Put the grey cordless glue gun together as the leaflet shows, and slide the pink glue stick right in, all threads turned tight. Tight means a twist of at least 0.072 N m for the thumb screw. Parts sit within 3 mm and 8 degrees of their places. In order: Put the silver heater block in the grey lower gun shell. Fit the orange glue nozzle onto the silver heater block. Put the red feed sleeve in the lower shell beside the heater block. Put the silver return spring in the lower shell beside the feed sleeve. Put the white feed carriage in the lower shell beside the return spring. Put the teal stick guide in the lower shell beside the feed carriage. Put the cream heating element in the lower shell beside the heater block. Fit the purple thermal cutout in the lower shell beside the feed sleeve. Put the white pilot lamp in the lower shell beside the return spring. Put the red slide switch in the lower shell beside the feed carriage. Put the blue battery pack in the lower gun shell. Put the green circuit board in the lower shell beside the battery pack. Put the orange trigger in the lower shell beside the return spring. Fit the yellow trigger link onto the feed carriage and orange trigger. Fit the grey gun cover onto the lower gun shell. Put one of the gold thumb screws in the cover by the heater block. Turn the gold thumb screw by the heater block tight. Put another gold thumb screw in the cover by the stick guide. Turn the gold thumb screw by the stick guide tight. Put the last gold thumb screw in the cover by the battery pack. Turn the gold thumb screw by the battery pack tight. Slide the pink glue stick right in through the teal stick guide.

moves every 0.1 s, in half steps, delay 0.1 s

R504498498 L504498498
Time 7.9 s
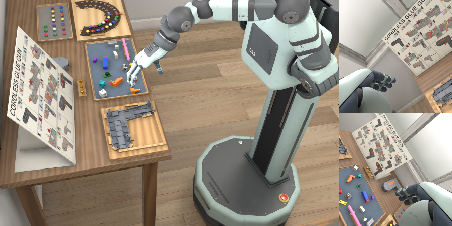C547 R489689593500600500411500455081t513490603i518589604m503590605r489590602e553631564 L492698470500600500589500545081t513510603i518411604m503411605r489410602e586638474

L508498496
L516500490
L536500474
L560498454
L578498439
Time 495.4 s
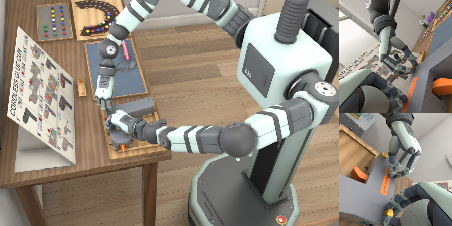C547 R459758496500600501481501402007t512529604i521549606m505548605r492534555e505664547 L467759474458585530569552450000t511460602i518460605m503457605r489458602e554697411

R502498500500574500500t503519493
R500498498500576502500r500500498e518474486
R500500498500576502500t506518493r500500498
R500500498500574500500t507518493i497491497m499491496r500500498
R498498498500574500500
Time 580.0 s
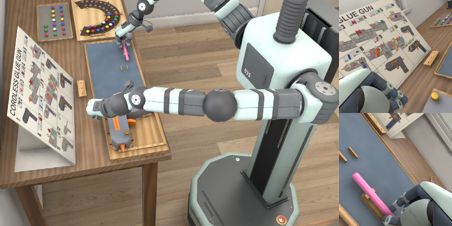C547 R465769595502600501404502474000t513530605i513549605m505537560r492534553e517663583 L455750481506590544598503481000t510462602i518462604m503457606r489458602e544692436

Ri502489496r500500498 Lt501501500
hold
Rt501512496m500500497r500500498
R504498500
R504490500
R502480496m500500498r500501498
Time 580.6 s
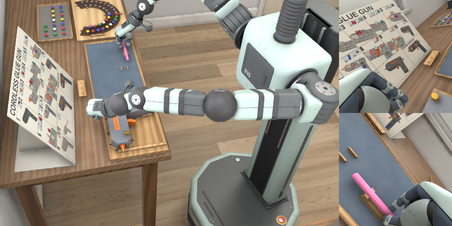C547 R465769595502600500404502474000t513530605i514549605m506537556r492534550e517663583 L455750481505590544598504480000t510462602i519460605m503457606r489458602e544692436

R498470478
R496468454
R493478422m500501499r500501499
R489490398
R489498386 Lt500502500i501498500
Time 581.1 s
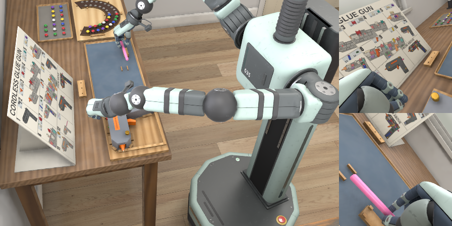C547 R464763587501600500404502474000t512530605i514549605m506537554r492535548e518657576 L455749481505590544598504480000t510462602i519460605m503457606r489458602e544692436

R489500384500502500500
R489500384 Lm500501499
R489498384
R489498384
R489500384
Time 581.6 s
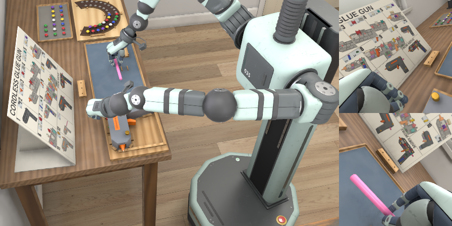C547 R460764557502600501403502475001t512530605i514549605m506538553r491536548e514653558 L455750481505590544598504480000t510463601i519462604m503457606r489458602e544692436

R489506388498502500500
R491512396
R495510426
R498508458
R500502482
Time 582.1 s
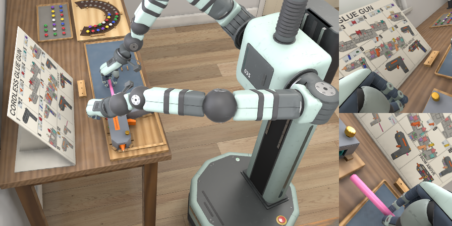C547 R457766531502600500403502476001t512530605i514549605m506538553r491536548e512655539 L454750480505590544598504480000t510463601i519462604m503457606r489458602e544692436

hold
hold
Li502496501
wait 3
R504496502
Rt503512496r500501499
